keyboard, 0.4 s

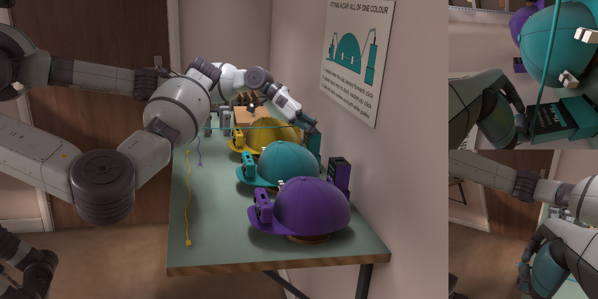R -185 406 1137, -43 90 -4, -11 0 99, 0, tips 25 44 133, 27 70 136, 9 56 79. L 294 421 1163, 81 59 3, -9 7 99, 0, tips 24 -44 134, 27 -70 137, 9 -56 79. Base. Camera 573, 0 39 92, 100 0 0

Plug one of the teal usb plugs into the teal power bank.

L> d2 r11 k3 e2 z3 thumb -1 7 2 index -2 -10 2 middle 0 3 11
